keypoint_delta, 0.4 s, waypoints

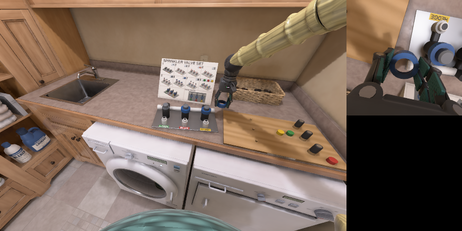R 293 432 629, 0 100 0, -97 0 24, 55. Base. Camera 558, 0 65 76, 100 0 0

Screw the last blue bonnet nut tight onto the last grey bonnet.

R360474508488501531506500467 B500500500
